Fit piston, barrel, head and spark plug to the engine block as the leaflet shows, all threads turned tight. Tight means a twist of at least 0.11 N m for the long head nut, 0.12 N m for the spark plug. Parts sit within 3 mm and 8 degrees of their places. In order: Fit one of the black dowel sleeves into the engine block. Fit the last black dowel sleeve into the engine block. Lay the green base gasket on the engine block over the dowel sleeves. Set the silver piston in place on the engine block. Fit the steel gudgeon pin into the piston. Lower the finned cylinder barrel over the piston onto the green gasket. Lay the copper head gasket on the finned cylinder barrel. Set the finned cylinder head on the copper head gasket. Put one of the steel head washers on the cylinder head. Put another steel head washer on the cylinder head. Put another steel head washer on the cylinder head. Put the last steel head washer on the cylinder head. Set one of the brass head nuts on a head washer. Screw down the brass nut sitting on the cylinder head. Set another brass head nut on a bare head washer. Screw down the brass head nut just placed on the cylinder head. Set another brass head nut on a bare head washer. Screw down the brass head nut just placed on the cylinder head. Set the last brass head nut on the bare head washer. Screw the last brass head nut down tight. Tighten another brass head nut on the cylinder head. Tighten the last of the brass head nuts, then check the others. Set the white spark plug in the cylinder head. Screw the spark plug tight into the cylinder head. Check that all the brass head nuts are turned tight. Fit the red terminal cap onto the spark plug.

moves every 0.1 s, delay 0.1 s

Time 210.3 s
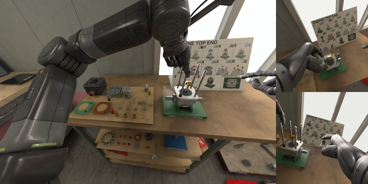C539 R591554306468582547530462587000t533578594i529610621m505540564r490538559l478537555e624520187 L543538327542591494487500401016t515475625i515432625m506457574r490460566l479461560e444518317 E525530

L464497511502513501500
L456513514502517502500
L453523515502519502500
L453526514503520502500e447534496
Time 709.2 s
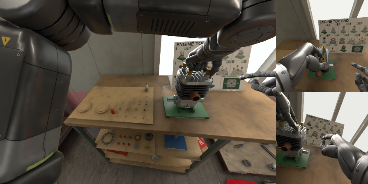C539 R591555306468582547530462587000t533578594i529610621m505540564r490538559l478537555e624519187 L562540324548587514527500404004t515468624i516440625m506456575r490460566l479461560e466493296 E525530

Lt500499500i500502500
Lt501493498i501507497m500500498r500500498l500500499
Lt501487496i502513495m500500497r500500497l501500497
L498499499t502485495i503514494m500500497r500500497
Lt502485495i503514495m500500497r500500497l501499497
Lm500500497r500500497
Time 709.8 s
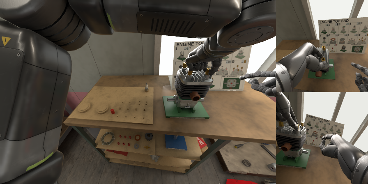C539 R591555306468582547530462587000t533578594i529610621m505540564r490538559l478537555e624519187 L561540324548587514527500404002t515466624i516442625m507456572r490460563l479461557e466493296 E525530

Lm500500497r500500497l500500498
L499498500500502500500m500500497r500500497l500500498
L499498500500506500500
L498498501500511500500m500500497r500499497l500499498
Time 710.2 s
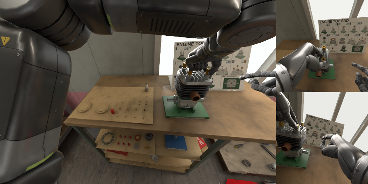C539 R591555306468582547530462587000t533578594i529610621m505540564r490538559l478537555e624519187 L561540324548587513525500403002t515466624i517442625m507456568r490460560l479460554e465493297 E525530

L498498501500516500500
L498498501500519500500m500500497l500499498
L499498501500520499500r499499499
L499498501500517499500
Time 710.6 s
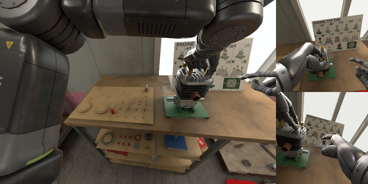C539 R591555306468582547530462587000t533578594i529610621m505540564r490538559l478537555e624519187 L561540324549587504507500400002t517466624i517442625m507456565r490459557l479459552e460496301 E525530

L499498500500513499500t499485495m500499499r500499499l500499499
L499498500500508500500
L499498499
Lr500498499
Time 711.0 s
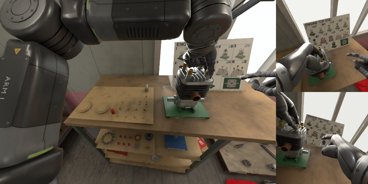C539 R591555306468582547530462587000t533578594i529610621m505540564r490538559l478537555e624519187 L562540324550587494488500401003t518466624i517442625m507455563r490458556l478458551e455500305 E525530

hold
hold
L498498499500503499500t499478491i503522490r499500500e497500500
L498498500500506499500t499474489i504526488
L498498500500509500500t499473489
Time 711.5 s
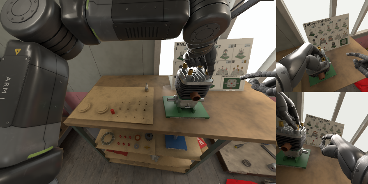C539 R591555306468582547530462587000t533578594i529610621m505540564r490538559l478537555e624519187 L562540324549587494487500401003t518466624i516442625m507455563r490457556l478458551e454499305 E525530

L499498500500510500500i505526488
L499498500500509500500t499473488
L499498500500507500500
hold
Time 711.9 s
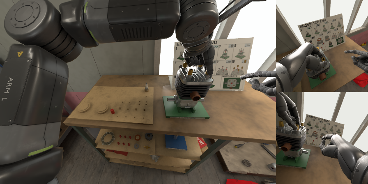C539 R591555305468582547530462587000t533578594i529610621m505540564r490538559l478537555e624519187 L562540324548587487474501404002t518466624i516443625m507455563r490457556l478458551e452502308 E525530

hold
hold
L498499500500503499500
L498498500500506499500t497473488i505527487
